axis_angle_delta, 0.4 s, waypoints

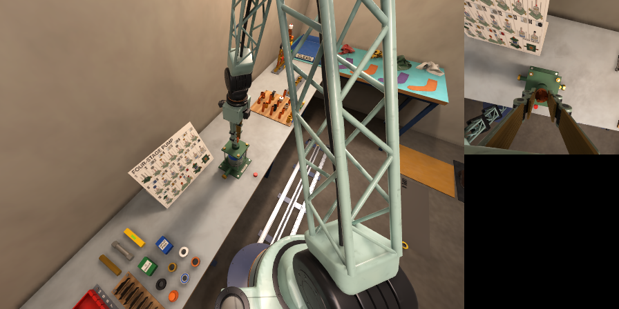R 651 164 1072, 0 0 -100, 86 -51 0, 32. Base. Head -2 55. Camera 52 207 1762, 58 -2 -82, -4 -100 0

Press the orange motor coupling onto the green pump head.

position: 0.1 0.0 -1.1; rotation: 0.00 0.02 1.00 1.5; gripper: 0.7
base: 0.0 0.0 0.0
